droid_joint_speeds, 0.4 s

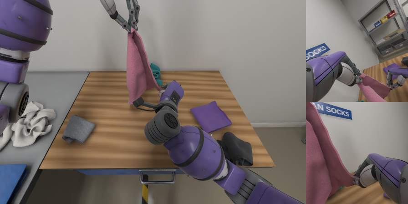R joints 47 16 -52 123 -42 -90 101, 520 -43 957, 73 23 -64, 57 -71 41, 0, tips 15 40 125, 21 52 126, 3 47 126, -12 47 121. L joints 95 29 -28 92 89 -83 -20, 553 59 1176, 14 -36 -92, -32 87 -38, 0, tips 17 -37 125, 21 -51 126, 4 -49 123, -12 -47 120. Torso joints 424. Base. Head 0 50. Camera 166 0 1302, 64 0 -77, 0 -100 0

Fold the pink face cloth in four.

[0.17, 0.36, 0.14, 0.26, 0.70, 0.16, -0.48, 1.00, 0.000, 0.000, 0.000, 0.000, 0.000, 0.000, 0.000, 0.000, 0.000, 0.000, 0.000, 0.000, -0.04, 0.12, 0.06, -0.01, 0.16, -0.16, -0.17, 1.00, 0.000, 0.000, 0.000, 0.000, 0.000, 0.000, 0.000, 0.000, 0.000, 0.000, 0.000, 0.000, 0.001, 0.000, 0.000, 0.000, 0.00, 0.00]
